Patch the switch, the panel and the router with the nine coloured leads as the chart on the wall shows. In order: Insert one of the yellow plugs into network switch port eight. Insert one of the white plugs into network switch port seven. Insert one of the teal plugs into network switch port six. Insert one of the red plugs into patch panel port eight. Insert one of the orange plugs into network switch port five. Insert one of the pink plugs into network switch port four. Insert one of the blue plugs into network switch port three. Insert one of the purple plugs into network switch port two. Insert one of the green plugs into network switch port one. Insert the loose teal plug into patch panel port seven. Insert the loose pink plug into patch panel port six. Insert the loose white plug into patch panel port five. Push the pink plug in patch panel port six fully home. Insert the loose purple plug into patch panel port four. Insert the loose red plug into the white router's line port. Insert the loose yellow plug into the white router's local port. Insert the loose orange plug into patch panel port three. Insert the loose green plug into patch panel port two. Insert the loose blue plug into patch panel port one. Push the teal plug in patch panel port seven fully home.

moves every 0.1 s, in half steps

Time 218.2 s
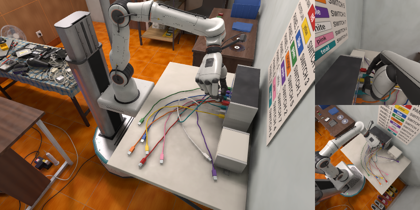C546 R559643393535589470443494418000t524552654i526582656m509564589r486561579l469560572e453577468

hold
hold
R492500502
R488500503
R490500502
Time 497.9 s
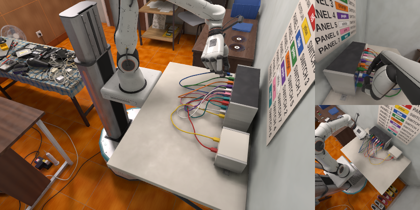C546 R573643433538587470448494415000t525552654i526582656m509564589r486560580l469559572e468550470

hold
hold
hold
R500498500
R504498498503502501500
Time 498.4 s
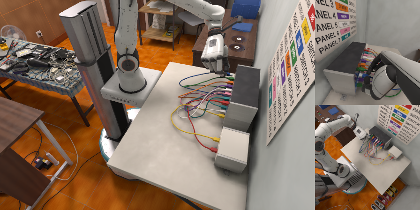C546 R573643433539587470449494414000t525552654i526582656m509564589r486560580l469559572e468550470

R507498497503504501500
R506498495
R503498496
hold
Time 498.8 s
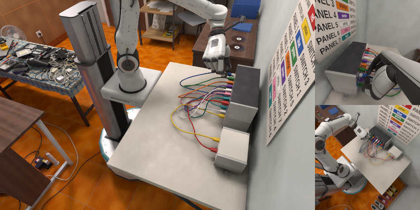C546 R574643433538588470447494415000t525552654i526582656m509564589r486560580l469559572e470550470

hold
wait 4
R498498496501500502500
R500498496
R502500495501498502500
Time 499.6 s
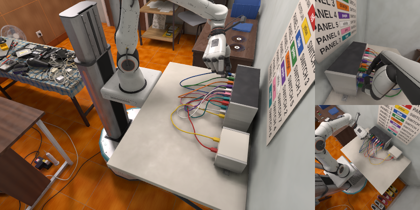C546 R574643432537588471447494415000t525552654i526582656m509564589r486560580l469559572e470550470

hold
R501498497
R501498497
R503498496
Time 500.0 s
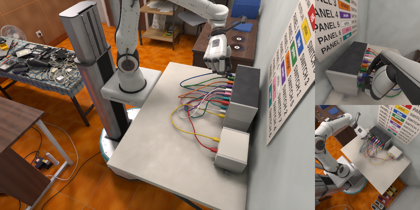C546 R575643432537588471448494415000t525552654i526582656m509564589r486560580l469559572e470550470

R504498498
R505498497
R505498496
R506500495
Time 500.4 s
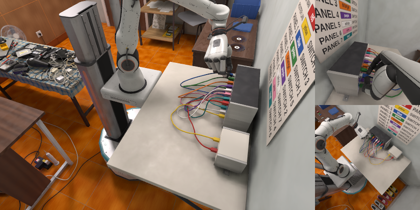C546 R576643432537588471448494415000t524552654i526582656m509564589r486560580l469559572e471550470

R506500495499500498500
hold
R503500496
hold
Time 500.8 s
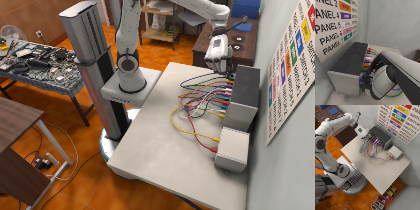C546 R576643431537588471448494415000t524552654i526582656m509564589r486560580l469559572e472551470

hold
hold
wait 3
R501500497t501507497i501494498
R498500496501500502500t500501500i500499500
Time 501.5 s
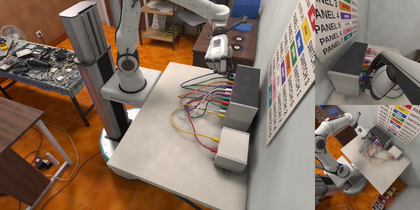C546 R576643431537588471448494415000t524552654i526582656m509564589r486560580l469559572e472551470

R493500499t500499500i500501500
R489502501t500498500i500502500
R486504502t500498499i500503499
R486502502i500502500
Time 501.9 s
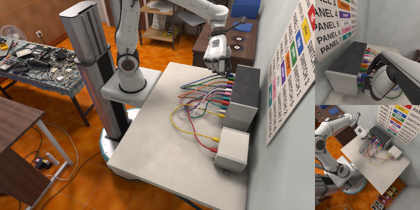C546 R574644432537588471448494415004t524549654i526584656m509564589r486560580l469559572e471550470

R486502502501500497500m500499502r500499501l500499501
R486502502m500499507r500500505l501498505
Rt500499501i499501501m500497511r500498505l501498504
Rm500498511r500498510l501498508
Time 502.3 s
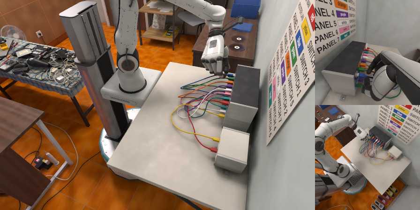C546 R572644432538588471448494415004t524548654i525585656m509562598r486559585l469557577e468550469

Rm500500503l501499505
Ri499501501m499500503r500499506l500500504
R497500499t500503500i500498501m499501505r500500504l501500504
R497504499t501505500i501495500
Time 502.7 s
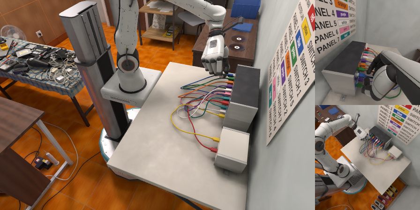C546 R572644432538588471448494415004t524548655i525585657m509561602r486557592l469556582e468550469

R497506499r500500502
Rt500504500i500494500m500500501
Rt500503500i500495500
R504498498t500503500i501494500
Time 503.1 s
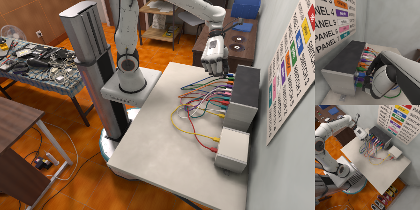C546 R572645432538588471448494415000t524554655i526579658m509561605r486557594l470556584e469550469

R507496497t500504500i501494499
R509494496t500504500i500498499
R510494493t502505497i501493496m500500499r500500498l500500499
R512496492t503511494i502487493m500500496r500500496l500500496
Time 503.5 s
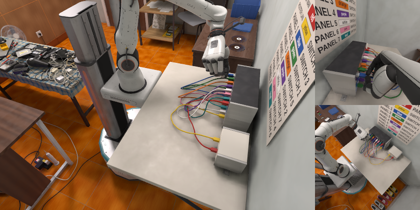C546 R573644432537588471447494415000t522556655i526578658m509561605r486557593l470556584e470550469

R514496493t505516491i504482489m500500495r500500496l501500496
R518496491m500500495r500500496l501501496
R522496490m500500495r500500496l501501496
R518498491m500500496r500500496
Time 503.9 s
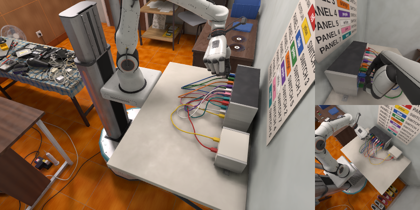C546 R575644431537588471447494415000t522556655i526577657m509562598r486557588l470557578e471550470

Rm500500496r500501496l500501497
Rm500500496r500501496l500501497
hold
Rm500500496r499501496l500501497
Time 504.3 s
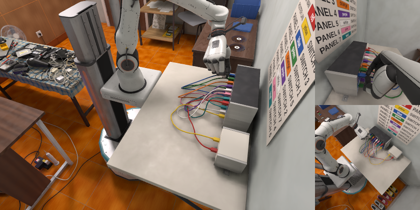C546 R575644432537588471447495415000t522556655i526577657m509562594r486558583l470558575e471550470

R514496491t504515492i503485492m500500498r499500498
R510496493t503506496i501494496m500500503r500499503l501499502
R505496496t502495500i499506499m500500506r500499510l501498505
R502496499t502490501i499511500m499500513l501497509
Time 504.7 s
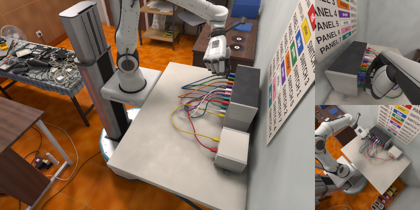C546 R575644431538588471448494415000t522555654i526579655m509561597r486557588l470557578e471550469

R496492502t502489502i498512501r500500506
R494486505t503489501i499507501r500500503l500499505
R488476508t501496499r500500503
R483460510t500500499i500499500r500500502l500500502
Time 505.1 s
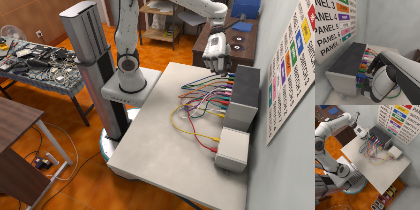C546 R573640433538588471448494415010t525544654i525588657m508562605r486557593l470555584e468550469

R476442509t500502500
R464424504501502502500
R452422478503504505500
R446436437506504508500
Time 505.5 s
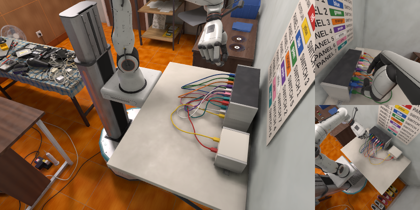C546 R565625431535589472447495415008t525545655i525588657m508562605r486557594l470555585e458548468

R445450402510506511500
R445460389510508511500
R445466389508508512500
R440472387505506511500
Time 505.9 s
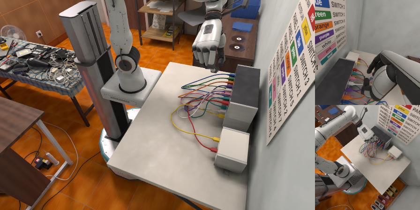C546 R553617408527594478444497417008t525545655i525588657m508562605r486557594l470555585e449548467

R435478389503506507500
R425484396501508502500
R415490403497508499500
R411494409496508497500
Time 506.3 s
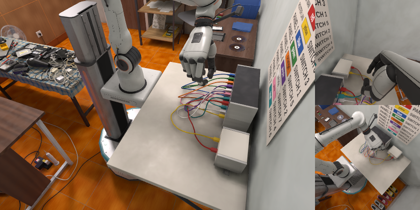C546 R536614386526595480441499419008t525545655i525588657m508562605r486557594l470555585e443548470

R405496412494506496500
R400498414493506494500
R398500420492508493500
R397502422492508493500
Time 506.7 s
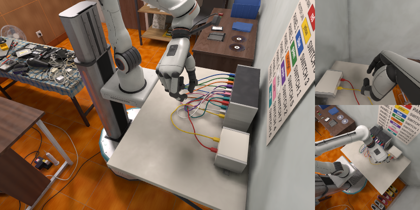C546 R515614367530592476438500421008t525545655i525588657m508562605r486557594l470555585e436549478

R396504425489508492500
R394506426489506492500
R402506433489506492500
R414506443490508494500
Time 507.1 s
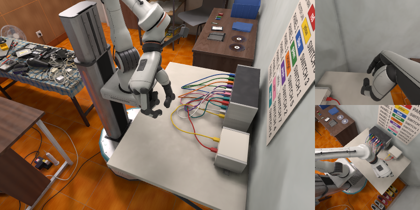C546 R494615351537588470436501423008t525546655i525588657m508562605r486557594l470555585e437551487

R425506454490506494500
R442506466493506494500
R463502478495506498500
R484500490
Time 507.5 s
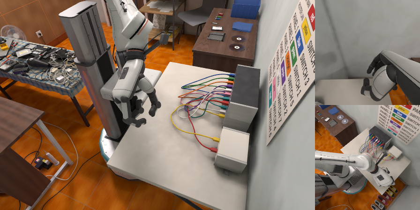C546 R484616344539586466434501425008t525546655i525588657m508562605r486557594l470555585e441551489

hold
R500500500
hold
hold
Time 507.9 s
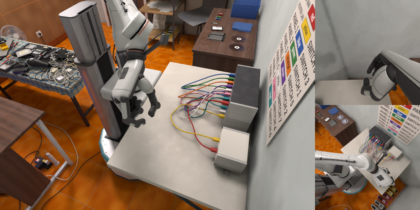C546 R484616344538586466433500426008t525546655i525588657m508562605r486557594l470555585e441551489

hold
R502502499
R503502501
hold
hold
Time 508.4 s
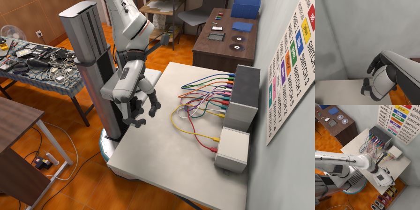C546 R484616344538586465433500426008t525546655i525588657m508562605r486557594l470555585e441551489

hold
R522504518500496500500
R547508538502492499500t500504498i500496498m500500499r500500499l500500499
R561512549504492498500t500501500i500497500m500501500r499500500l501500500
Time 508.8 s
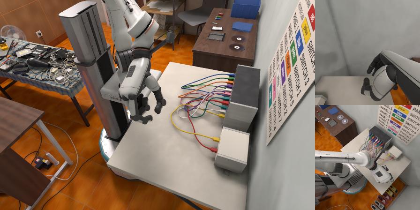C546 R491617350539586467436500423006t525547654i525586656m509561605r486557594l469555584e439551490

R544508537503494501500t500502499i500497499r500500499l501500499
R518504516503496501500t501507497i502492496m500500497r500501497l501501497
Rt500499500i500499500m500500501r500501500l500500501
Rt500504499i501495499m500500499r500500499l500500499
